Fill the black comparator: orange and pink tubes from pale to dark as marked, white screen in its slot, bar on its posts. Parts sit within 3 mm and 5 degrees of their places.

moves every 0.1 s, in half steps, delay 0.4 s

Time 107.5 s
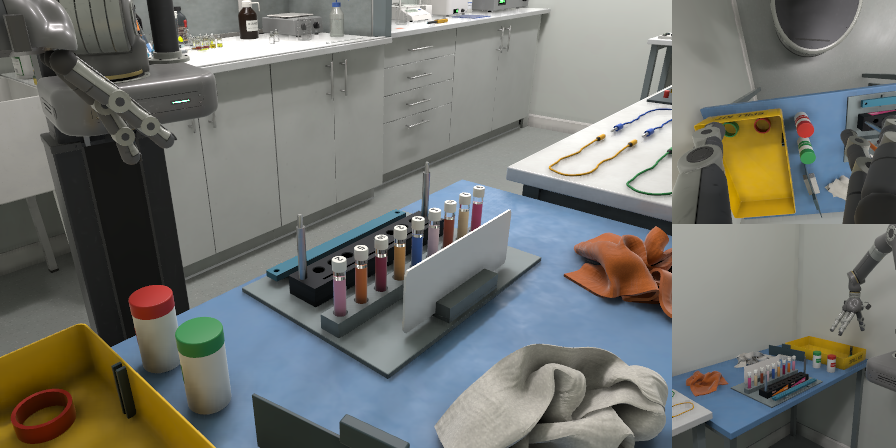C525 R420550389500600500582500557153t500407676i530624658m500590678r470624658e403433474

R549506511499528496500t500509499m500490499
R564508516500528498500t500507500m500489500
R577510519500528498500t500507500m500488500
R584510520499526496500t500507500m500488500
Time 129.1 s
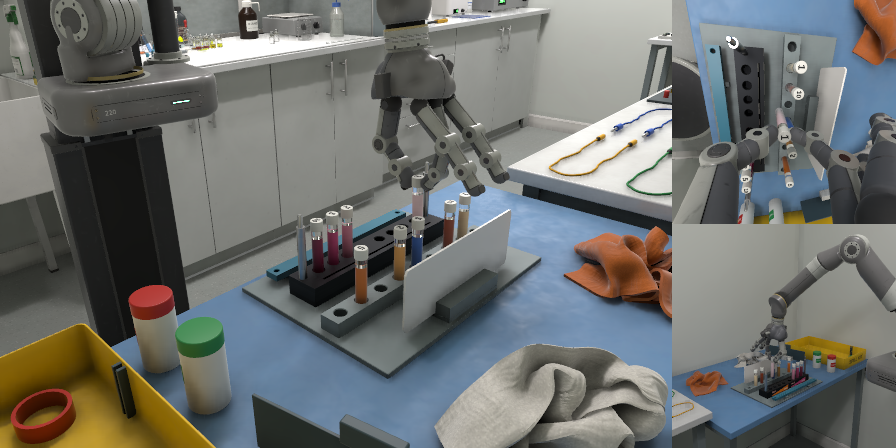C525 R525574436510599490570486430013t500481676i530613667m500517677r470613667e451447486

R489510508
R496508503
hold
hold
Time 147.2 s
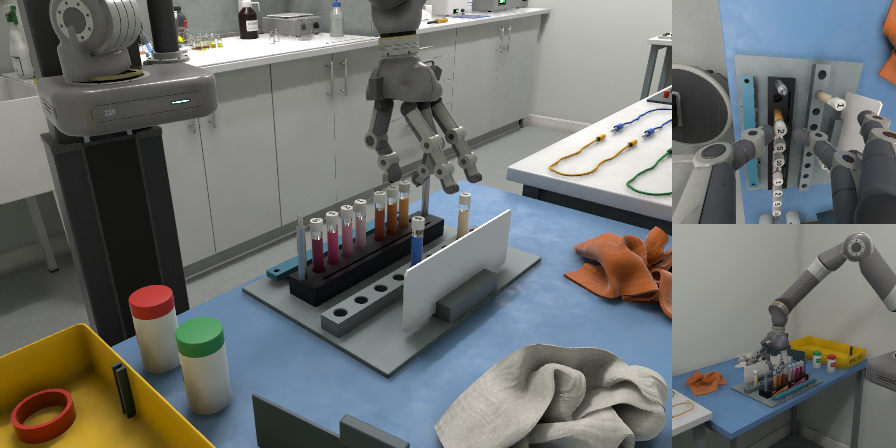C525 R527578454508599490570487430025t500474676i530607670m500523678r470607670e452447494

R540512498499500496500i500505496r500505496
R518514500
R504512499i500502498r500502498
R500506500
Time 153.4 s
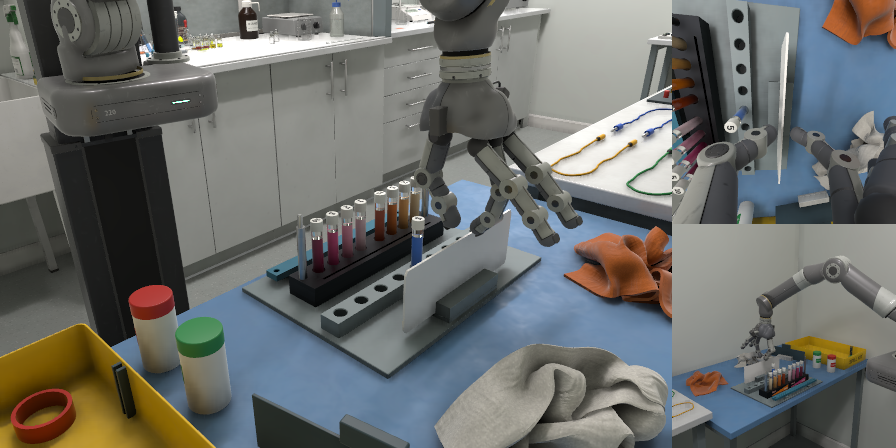C525 R540580412506600494571491430017t500479676i530624657m500519678r470624657e464468468

R500512500m500499500
R498524500t500503499i500499502m500495498r500499502
R498526500t500503500i500501500m500496500r500501500
R500518500t500504500m500496500
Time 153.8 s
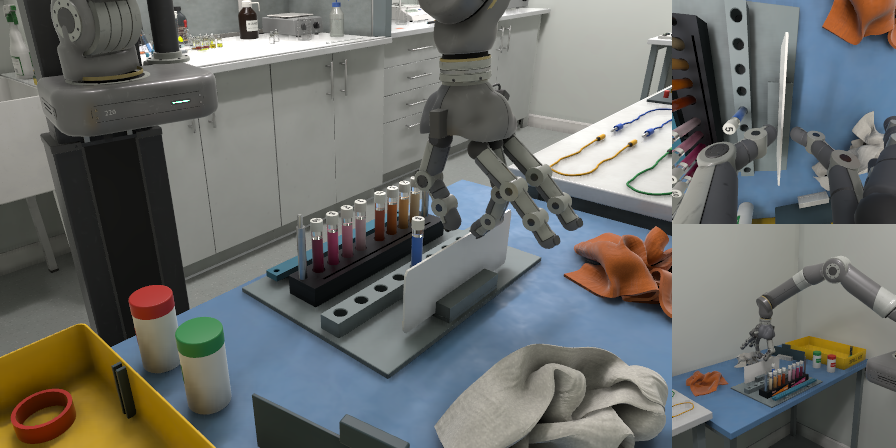C525 R540580412507600494571491430017t500479676i530624657m500519678r470624657e464468468

R500510500t500504501m500497501
R500504500t500504500m500496500
Rt500505500m500495500
Rt500505500m500495500
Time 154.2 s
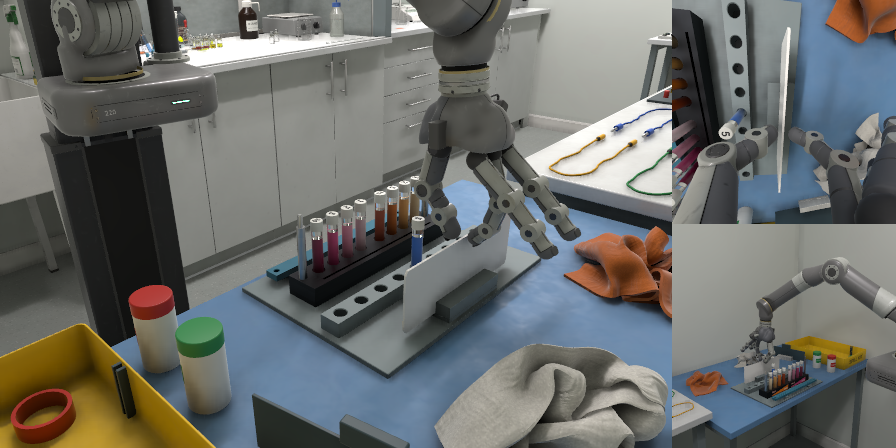C525 R540584411507600494571491430012t500480675i530625657m500516677r470625657e465470468

R500492500t500505500i500501499m500495500r500501499
R500482500t500501499m500498499
R500464500t500505498i500499501m500491496r500499501e498488513
R498446500t500509496i500495504m500485493r500495504e493478516
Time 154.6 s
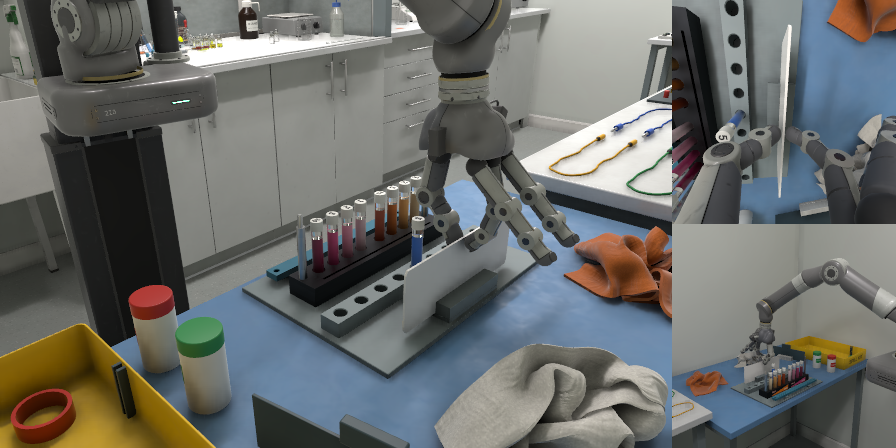C525 R540586412507600494571491430004t500485676i530624658m500511678r470624658e465471468

R498426502t500511495i500491507m500483492r500491507
R495418505i500492506r500492506
R481418518t500512495i500492506m500483492r500492506
R466426533t500511495i500492505r500492505
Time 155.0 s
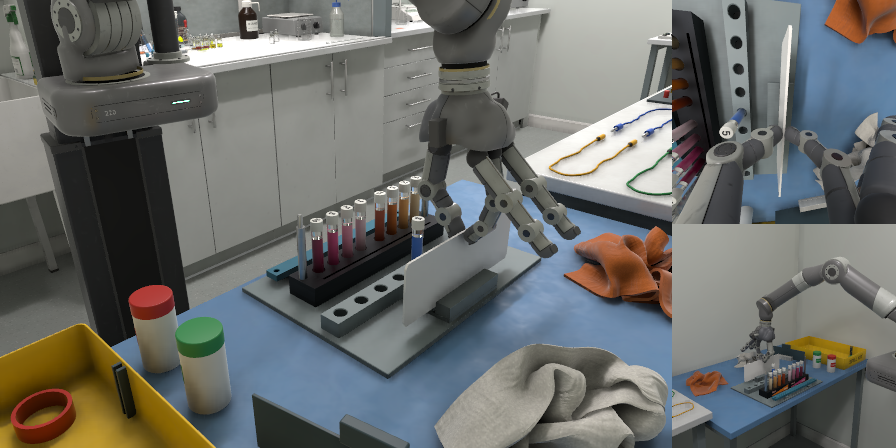C525 R540582411507600494571491430000t500487676i530623658m500509678r470623658e464469469

R447450551500500502500i500492505r500492505
R437476563i500492505r500492505
R434494568i500492505r500492505
R434508566i500492504r500492504
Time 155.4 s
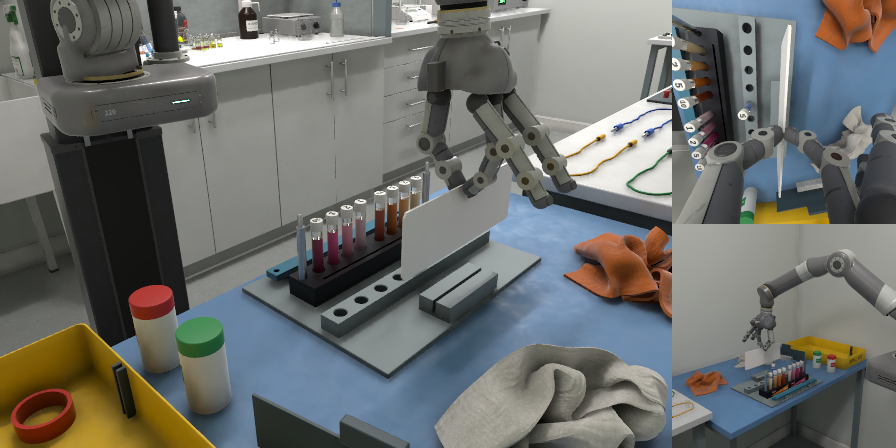C525 R538565413507600493571490430000t500488675i530614666m500508678r470614666e459460473

R442536556
R456560543i500496502r500496502
R474572525i500496502r500496502
R488570513
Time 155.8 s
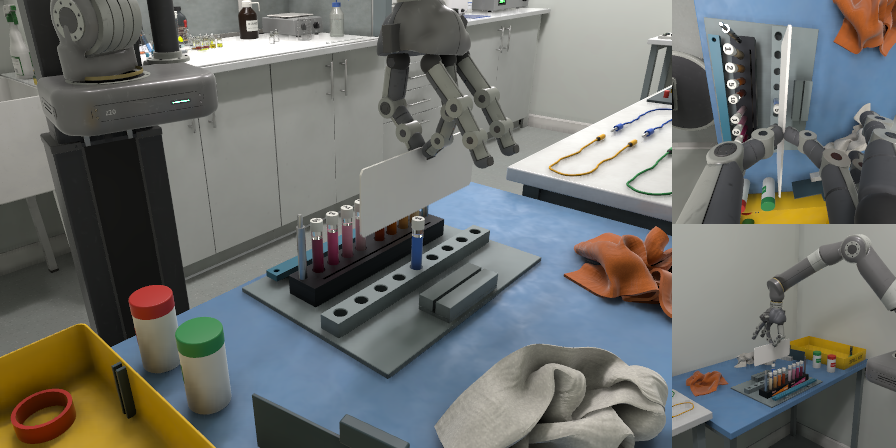C525 R526558426507600493571490430000t500488675i530604672m500508678r470604672e448446482

R497552505
R498532500
R498514500
R498508500
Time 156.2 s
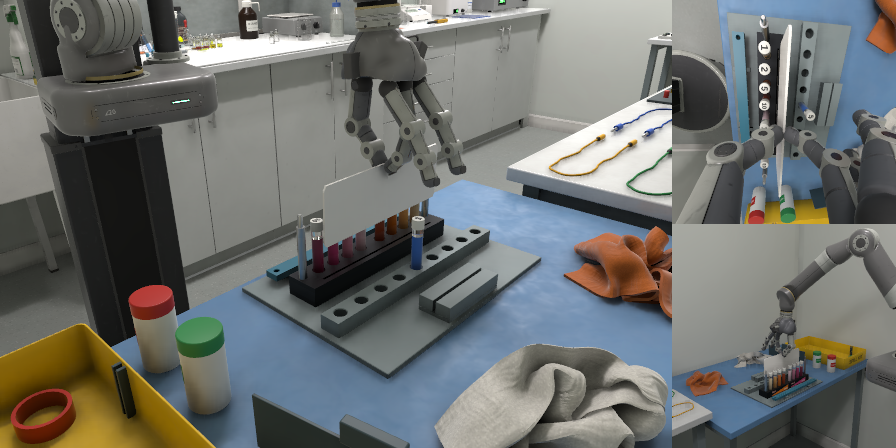C525 R516569436506600493571491430000t500488675i530597675m500508678r470597675e445443486

hold
hold
hold
hold
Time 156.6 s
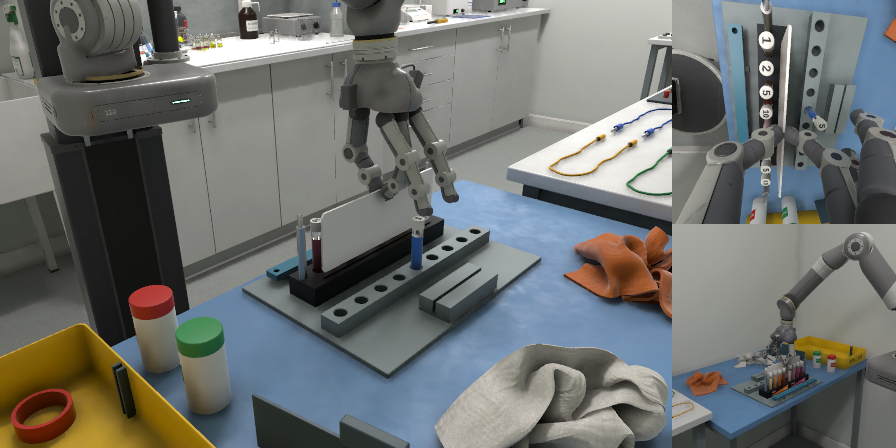C525 R515578436506600494571491430000t500488675i530595676m500508678r470595676e448446484

hold
R500500500
R500504502497500496500
R500508502
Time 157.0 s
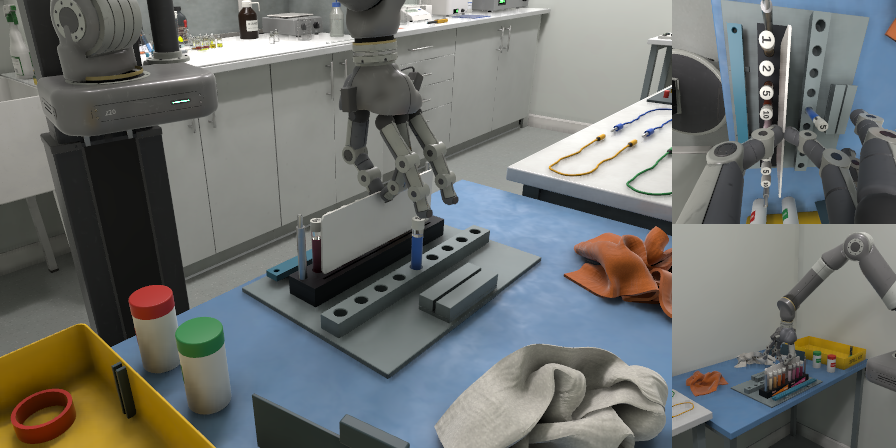C525 R515578436506600494571491430000t500488675i530595676m500508678r470595676e448446484

R498508500
R498510500
R500512500
R500512500
R500510500
